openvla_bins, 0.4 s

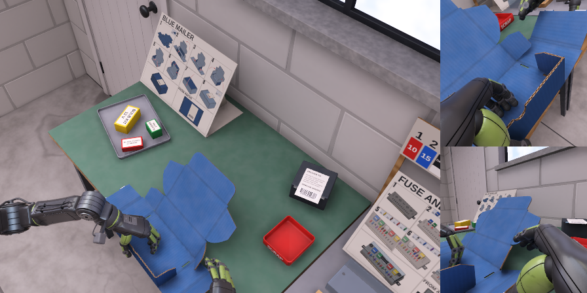R -51 362 1113, -50 -12 86, 40 -91 11, 96, tips 15 -10 124, 21 104 125, 4 104 125, -13 104 122, -28 103 103. L -232 309 1224, 4 82 58, -98 16 -15, 54, tips 16 -10 124, 21 -78 125, 4 -79 124, -12 -73 120, -28 -76 109. Base. Camera 2012, 0 -64 -77

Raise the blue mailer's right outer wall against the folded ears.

137 118 136 101 113 180 255 129 128 128 128 128 128 128 128 128 128 128 128 128 128 128 128 128 128 128 128 128 140 128 128 128 128 128 128 128 128 128 128 128 128 128 128 128 128 128 128
